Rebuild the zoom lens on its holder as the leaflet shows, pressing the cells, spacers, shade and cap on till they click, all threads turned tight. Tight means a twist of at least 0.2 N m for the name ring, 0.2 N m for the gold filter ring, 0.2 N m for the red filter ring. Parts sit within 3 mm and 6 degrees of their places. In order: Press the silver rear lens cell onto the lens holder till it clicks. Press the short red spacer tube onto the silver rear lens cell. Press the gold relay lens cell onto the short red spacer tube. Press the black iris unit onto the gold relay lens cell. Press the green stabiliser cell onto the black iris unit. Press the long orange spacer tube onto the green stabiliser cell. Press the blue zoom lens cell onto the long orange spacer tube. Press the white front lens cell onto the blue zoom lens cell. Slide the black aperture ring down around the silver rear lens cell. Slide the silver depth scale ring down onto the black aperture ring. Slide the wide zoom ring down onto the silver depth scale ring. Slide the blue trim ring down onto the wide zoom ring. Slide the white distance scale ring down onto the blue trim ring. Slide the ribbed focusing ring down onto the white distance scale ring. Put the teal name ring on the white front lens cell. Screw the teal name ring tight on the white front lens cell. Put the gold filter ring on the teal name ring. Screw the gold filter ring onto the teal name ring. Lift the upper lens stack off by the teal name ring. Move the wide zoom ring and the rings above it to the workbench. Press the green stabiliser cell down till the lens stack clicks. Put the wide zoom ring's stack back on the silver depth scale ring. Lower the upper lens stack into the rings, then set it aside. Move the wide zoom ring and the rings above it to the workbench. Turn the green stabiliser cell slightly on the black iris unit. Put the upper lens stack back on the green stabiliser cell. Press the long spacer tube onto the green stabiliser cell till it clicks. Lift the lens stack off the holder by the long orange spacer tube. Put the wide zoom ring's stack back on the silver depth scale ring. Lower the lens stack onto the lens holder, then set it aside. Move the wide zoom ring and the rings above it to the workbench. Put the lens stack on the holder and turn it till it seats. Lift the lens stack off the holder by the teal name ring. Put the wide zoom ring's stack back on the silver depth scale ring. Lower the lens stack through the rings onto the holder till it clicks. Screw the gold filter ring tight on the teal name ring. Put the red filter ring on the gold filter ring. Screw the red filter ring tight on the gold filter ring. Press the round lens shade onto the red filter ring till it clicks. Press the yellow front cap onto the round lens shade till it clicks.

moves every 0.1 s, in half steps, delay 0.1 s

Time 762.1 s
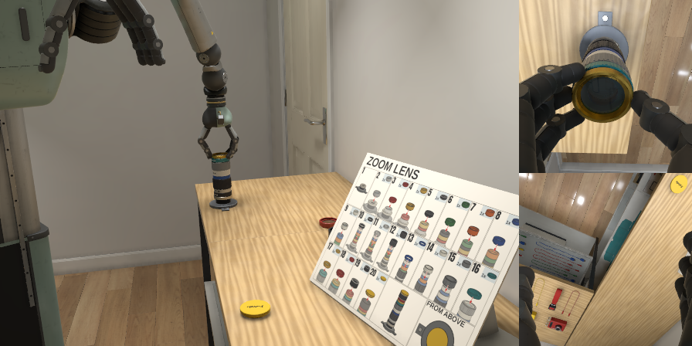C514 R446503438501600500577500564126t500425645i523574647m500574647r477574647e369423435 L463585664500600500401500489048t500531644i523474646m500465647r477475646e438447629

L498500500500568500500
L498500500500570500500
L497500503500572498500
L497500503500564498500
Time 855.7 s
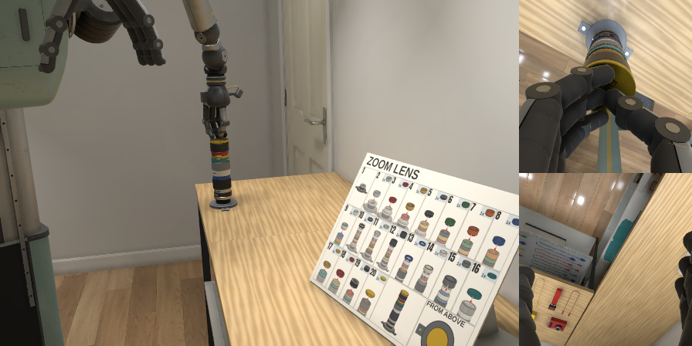C514 R446503438501600500577500564126t500425645i523574647m500574647r477574647e369423435 L464570663499600501558501418000t500507644i523498646m500493647r477497646e445435619

L497506497
Lt500493497i500502499m500505498r500502499
Lt500489495i500504498m500507497r500504498
Lm500508497
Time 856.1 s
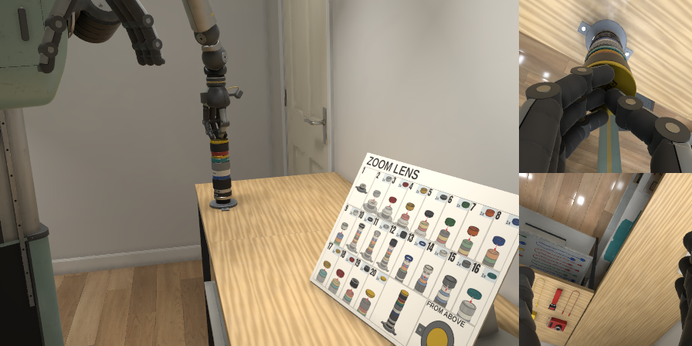C514 R446503438501600500577500564126t500425645i523574647m500574647r477574647e369423435 L464570663499600501558501418000t500507644i523498646m500493647r477497646e445435619

Lr500503499
hold
hold
L498500499
L498494500
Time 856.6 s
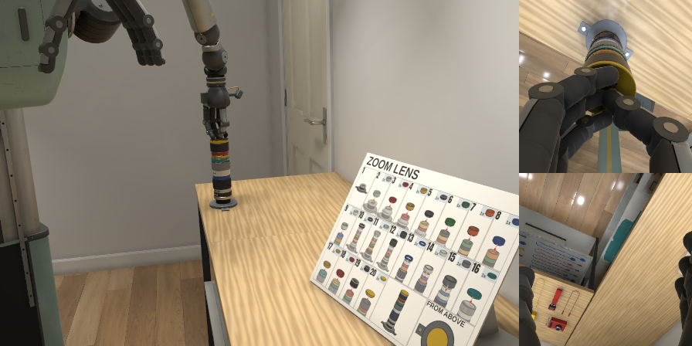C514 R446503438501600500577500564126t500425645i523574647m500574647r477574647e369423435 L464570663499600501558502418000t500505644i523501644m500493646r477501644e445435619

L498486500
L496474501m500509497
L496458499t500500498i500493501m500502498r500493501
L495442497t500500499i500495502m500504499r500494502e483464481
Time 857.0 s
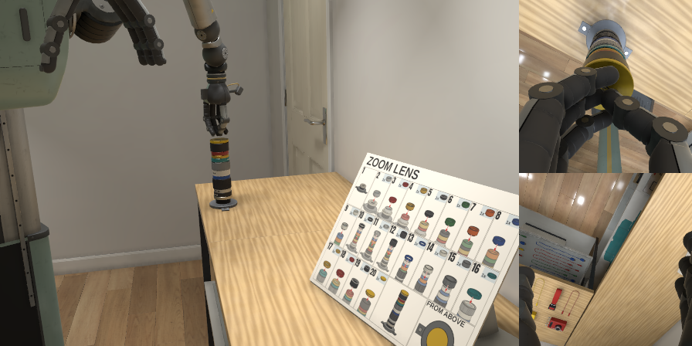C514 R446503438500600500577500564126t500425645i523574647m500574647r477574647e369423435 L464566664499600501558501418000t500505644i523501644m500492647r477501644e444433618

L491428496t500507501i500489502m500498499r500489502e477454473
L484424494t500510502i500488502m500494500r500489502e481452465
L478426487t500512502i500487501m500491500r500487501e495452454
L476432485t500513501i500487501m500488500r500487501e508458449
